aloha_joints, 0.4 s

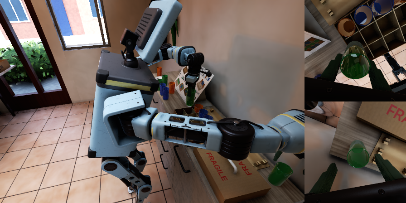R joints 115 40 -102 42 99 -88 -34, 623 -469 137, 0 -1 -100, -57 82 -1, 82. L joints 121 20 -88 101 -77 94 35, 430 41 216, 0 0 -100, -73 -69 0, 55. Torso joints 467. Base. Camera 24 -684 689, 17 81 -56, 97 -23 -3
[2.111, 0.356, -1.533, 1.766, -1.348, 1.638, 0.610, 0.50, 2.005, 0.696, -1.780, 0.725, 1.723, -1.538, -0.591, 0.74, 0.467, 0.000, 0.000, 0.000]

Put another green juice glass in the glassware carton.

[2.104, 0.350, -1.537, 1.762, -1.355, 1.632, 0.612, 0.43, 1.997, 0.695, -1.778, 0.733, 1.720, -1.530, -0.583, 0.74, 0.467, 0.000, 0.000, 0.000]
